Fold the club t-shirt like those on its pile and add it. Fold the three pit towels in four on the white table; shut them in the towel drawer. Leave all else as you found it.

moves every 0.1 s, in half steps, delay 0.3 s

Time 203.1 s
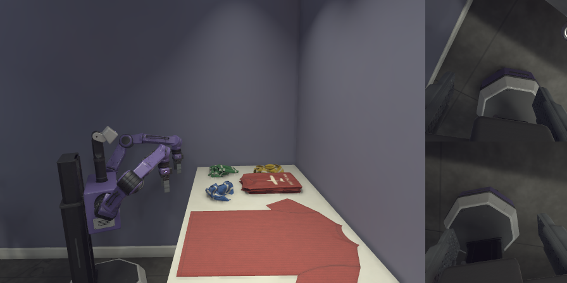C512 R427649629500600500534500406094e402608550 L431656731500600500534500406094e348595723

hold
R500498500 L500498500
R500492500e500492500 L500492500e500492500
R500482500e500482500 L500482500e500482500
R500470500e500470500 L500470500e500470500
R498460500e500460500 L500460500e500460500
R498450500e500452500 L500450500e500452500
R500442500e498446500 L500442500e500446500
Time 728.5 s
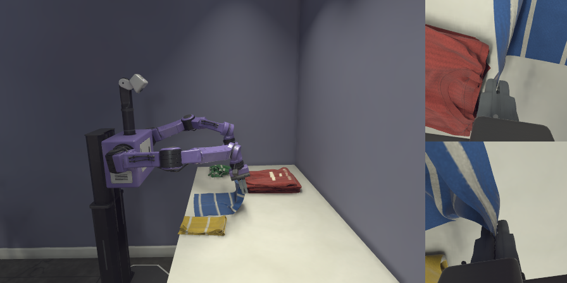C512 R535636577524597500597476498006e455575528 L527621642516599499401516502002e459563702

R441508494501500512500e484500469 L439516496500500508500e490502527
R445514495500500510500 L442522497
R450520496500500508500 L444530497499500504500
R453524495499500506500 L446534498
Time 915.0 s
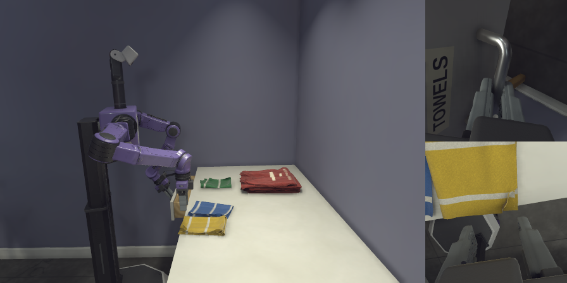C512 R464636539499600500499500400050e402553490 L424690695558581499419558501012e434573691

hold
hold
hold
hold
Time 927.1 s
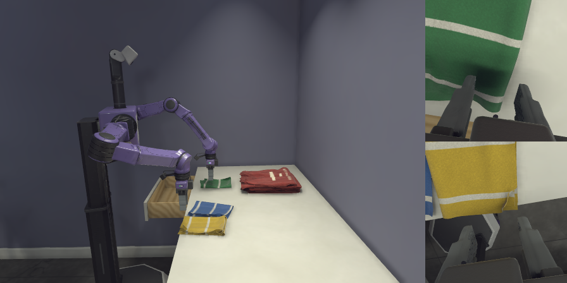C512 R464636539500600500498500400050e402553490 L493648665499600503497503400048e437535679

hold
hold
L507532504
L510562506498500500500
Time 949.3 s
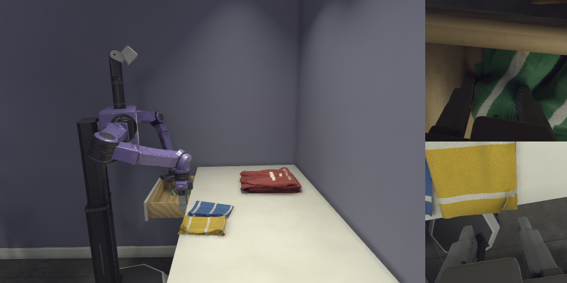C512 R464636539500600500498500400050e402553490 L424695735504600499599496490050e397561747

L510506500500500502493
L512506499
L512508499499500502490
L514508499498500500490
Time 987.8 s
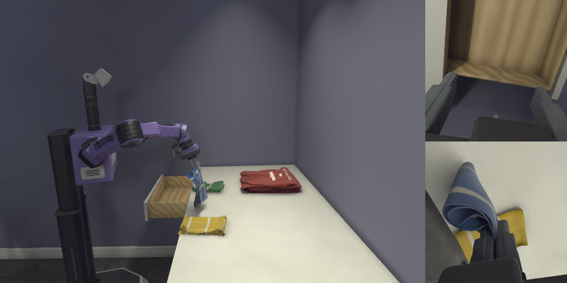C512 R479610587537593493591462484007e418546519 L438633740500600491400500502089e354585742

R502498518500496500500 L529500477500506500500 B500500521
R499500515 L534498471500508500500 B500500521
R500500510 L541498466500510500500 B500500521
L543498465500510500500 B500500520
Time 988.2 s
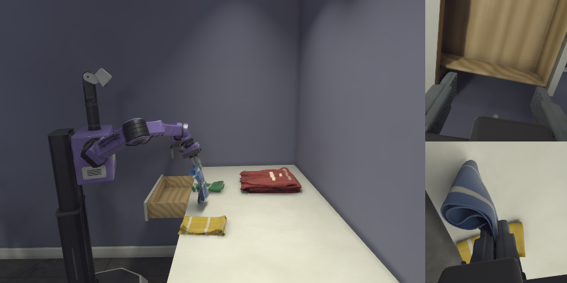C512 R480610597537593496592462491007e423545525 L434634743500600491400500499089e350585742

R500500500 L545500465500510500500e545510481 B500500518
R499500494 L543500465500510500500 B500500516
R500500490 L541500466500508500500 B500500513
R501498485500502500500 L536498471500508498500 B500500510
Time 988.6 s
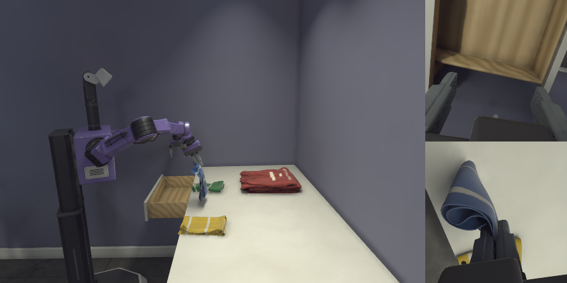C512 R480610609538593498593462497007e429545533 L432633745500600491400500498089e349585741

R500498482500504500500 L531498474 B500500506
R499500480 L526500479500506500500
R499500478500504500500 L523500482
R500500482e498510482 L519500485502504500500
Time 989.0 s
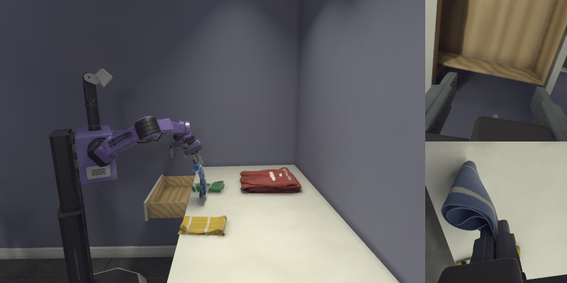C512 R480610614538593500593462501007e432545536 L433633743500600491400500499089e351587739

R501500485e499508488
R500500492500502502500 L507500494
hold
hold
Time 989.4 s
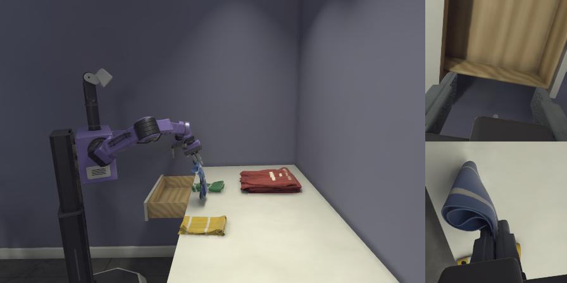C512 R480610611538593499593462499007e431546534 L437633741500600491400500501089e354586738

hold
hold
hold
hold
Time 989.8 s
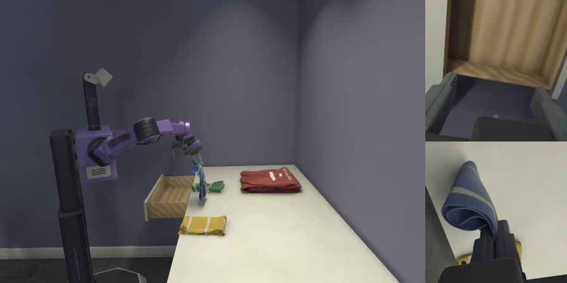C512 R480610610537593499593463498007e431546533 L438634740500600491400500502089e355586737

Re507522494
Re514542490
R500500500e518556488
Re518560490
Re517560494
R496498507500504500500
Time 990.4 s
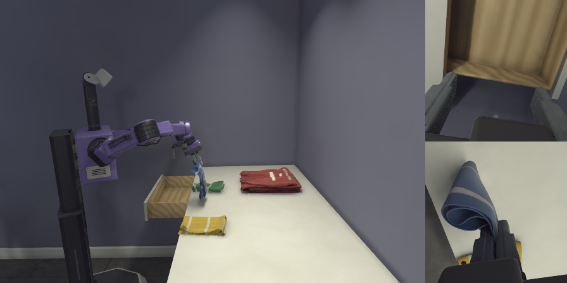C512 R480610610537593499593463498007e432549532 L438634740500600491400500502089e355586737

R490494517500512502500
R479490534501522506500e513490538
R470488548502532508500
R462488558504536509500
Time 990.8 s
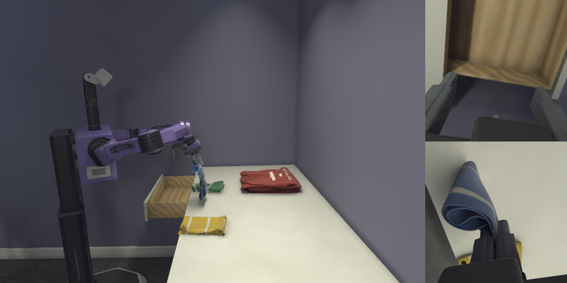C512 R480610610537593499593463498007e435558531 L438633740500600491400500502089e355586737

R460488563504538509500
R458492566505540511500
R457494568503540512500e504470579
R457496568503540512500e501474580
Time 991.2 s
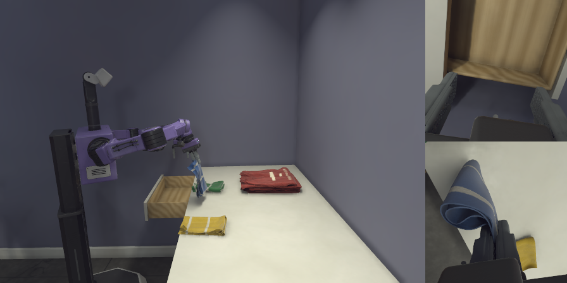C512 R477608616533594495593466486007e437555539 L438633740500600492400500502089e355586737

R455498570503540512500e498478579
R453500571504540509500e495480575
R453502569506540509500
R451504569508540508500
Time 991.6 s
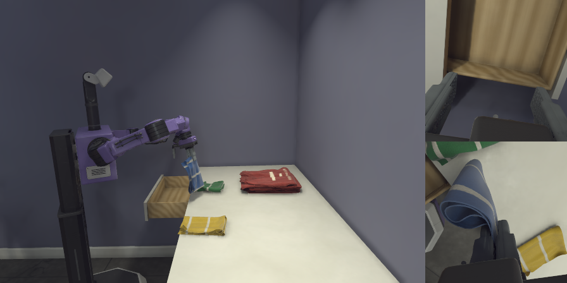C512 R469607628525596490588473461007e438550552 L438633740500600492400500502089e355586737

R451508569510540508500
R449512572510538508500e490496562
R448516574510538508500e490500560
R446520575510538508500e490506560
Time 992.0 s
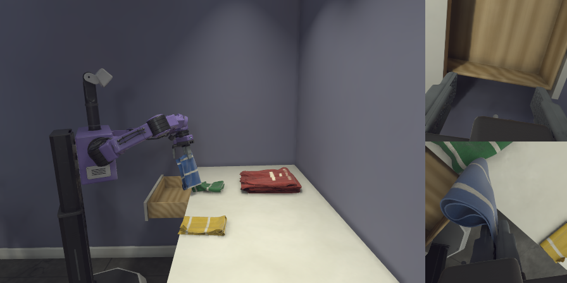C512 R461607640517598488578479441007e437546564 L438633740500600492400500502089e355586737

R448522574512540507500
R450524574512540507500
R452524573510540508500
R454524575510538508500e483512559
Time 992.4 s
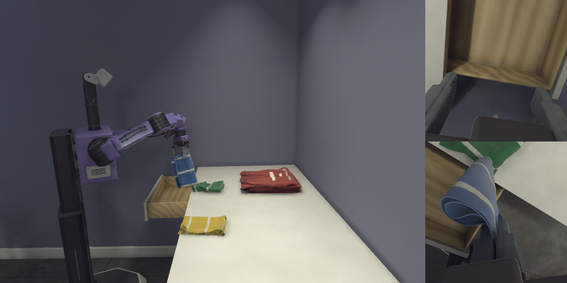C512 R453610652510599490563486424007e435545575 L438633740500600492400500502089e355586737

R458526576510538506500e483518558
R459528580512536505500e481522560
R460532583511532504500e476524563
R461534587511530502500e469526569
